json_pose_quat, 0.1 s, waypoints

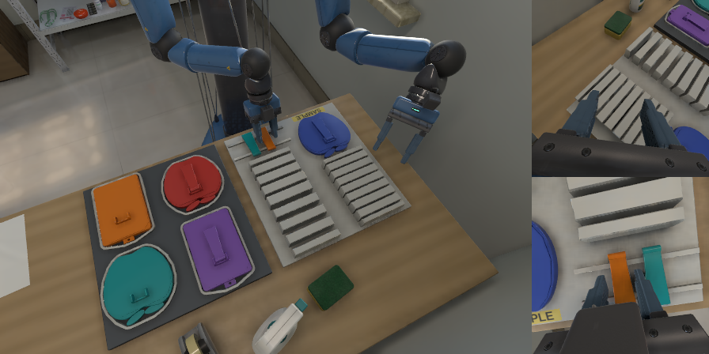R 384 11 42, 30 4 -95, 14 -99 0, 40. L 614 258 168, 45 -52 -73, -77 -64 -2, 60. Base. Camera 901 -142 741, -47 14 -87, 29 96 0
{"right": {"position": [0.384, 0.011, 0.042], "rotation": [0.010, -0.986, -0.068, -0.155], "gripper": 0.040}, "left": {"position": [0.614, 0.258, 0.168], "rotation": [0.147, 0.840, -0.400, 0.336], "gripper": 0.060}, "base": [0.000, 0.000, 0.000]}

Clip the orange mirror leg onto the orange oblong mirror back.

{"right": {"position": [0.384, 0.011, 0.034], "rotation": [0.009, -0.986, -0.063, -0.157], "gripper": 0.000}, "left": {"position": [0.614, 0.258, 0.169]}}
